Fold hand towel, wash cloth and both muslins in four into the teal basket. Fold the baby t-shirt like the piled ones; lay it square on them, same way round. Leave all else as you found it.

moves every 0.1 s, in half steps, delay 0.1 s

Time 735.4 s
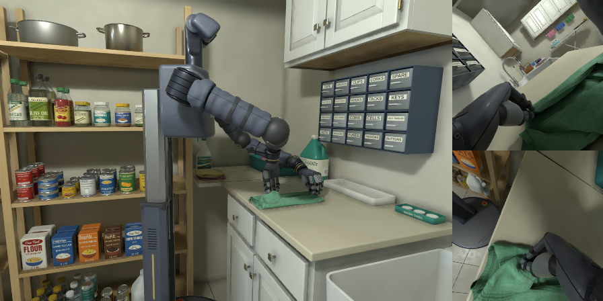C508 R552585535499584445499555584000t514542625i522548625m504547626r487547621l472549609e543513465 L605587541516584449474554580000t514459626i522447626m504448627r487453622l472451609e526535617

hold
hold
Rt502510496i499498499m500500499r500504501l499504501 Lt502487496i499506498m500502498r500496500l499496500
Rt502496499i500511502m500511501r499514501l499510501 Lt501502498i499495499m500492499r500490500l498486501
Rt501486500i501516501m500518500r499517500l499517501 Lt501513499i499487500m500485499r499482500l499479501
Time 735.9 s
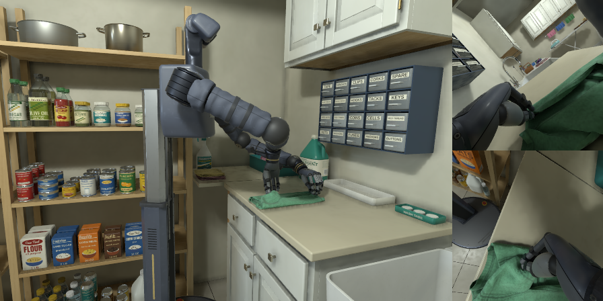C508 R552585535499584445499555584000t514542625i522548625m504548626r487548622l472549609e543512465 L605587541516584449474554580000t514460626i522447626m504448627r487452622l472450609e526535617

Rt501484500i500516501m501515500r501512500l501514500 Lt501515499i500485500m500485500r500486500l501485500
Ri499512498m501511499r501508499 Li500489500m500491500l501494499
Ri499507499m500505500r501505500l501506499 Li500496500r501494500l501498499
hold
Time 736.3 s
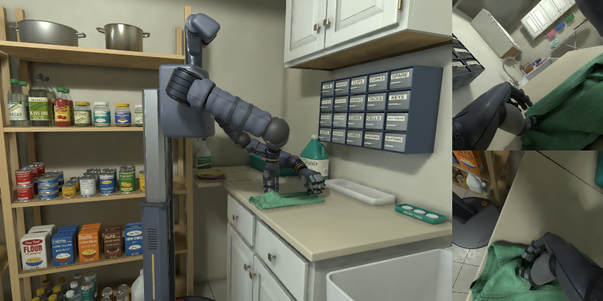C508 R552585535499584445499555584022t515528624i522564626m504565625r487564622l472566610e543512465 L605587541516584448474554580025t515473625i521433626m504432626r487436622l472431610e526535617

Rr500502500 Li500501500
hold
hold
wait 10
R495486509t500499500i500501500m500501500r500501500l500501500 L497488508i500499500m500499500r500499500l500499500
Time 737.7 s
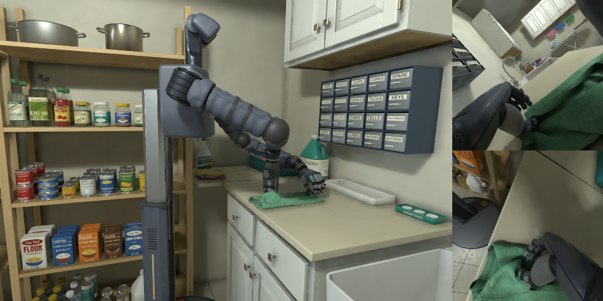C508 R552585535499584445499555584027t515526624i521568625m504567625r488568622l472570609e543512465 L605587541516584449474554580027t515474624i521433626m504432626r488432622l472430609e526535617

R494474517 L494478517
R494470517500502500500 L493476523500498502500
R497472508504504500500 L493478523502496504500
R502474500508508499500 L493478521505492505500
